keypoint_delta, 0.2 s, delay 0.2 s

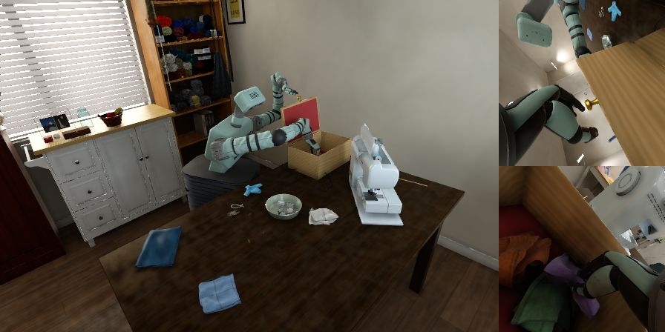R 325 756 1487, -9 99 10, 66 14 -74, 0, tips 13 32 105, 18 45 104, 2 44 105. L 255 433 1744, 82 37 -44, 43 11 90, 22, tips 13 -15 104, 13 -63 105, 5 -37 62. Base. Camera 845, -4 47 88, 100 8 0

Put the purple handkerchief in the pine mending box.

R497514505482493518481498519t502522490i498488495m501493497 L500500500498499496502500504t500500500i500500500m500500500 B500500500
